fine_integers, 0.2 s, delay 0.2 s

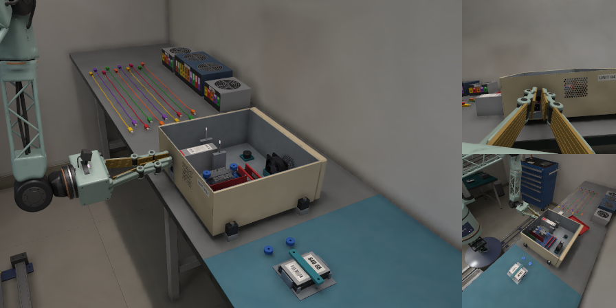R 604 497 903, 100 -1 0, -1 -98 -21, 12. Base. Camera 283 -414 1512, 44 73 -52, 87 -49 5
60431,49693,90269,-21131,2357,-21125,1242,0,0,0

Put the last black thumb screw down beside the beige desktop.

60381,50407,90163,-24068,-5376,-24181,701,-1,-3,1
